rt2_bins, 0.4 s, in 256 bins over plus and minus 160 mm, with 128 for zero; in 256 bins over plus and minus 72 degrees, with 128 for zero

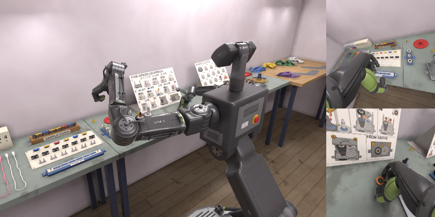R 692 -295 -2, 23 25 -94, 75 -66 1, 26, tips 16 18 107, 17 75 108, 6 44 74, -10 40 66, -21 39 60. L 458 434 320, 10 -16 -98, -86 -50 0, 23, tips 17 -20 107, 16 -73 108, 6 -44 74, -10 -40 66, -22 -39 60. Base. Camera -528 873 769, 70 -57 -42, -63 -77 -1

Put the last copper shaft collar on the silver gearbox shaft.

0 128 128 125 128 128 128 203 128 129 128 128 126 127 128 129 128 128 128 128 128 128 127 128 128 128 128 128 128 193 128 128 128 128 128 128 128 128 128 128 128 128 128 128 128 128 128 128
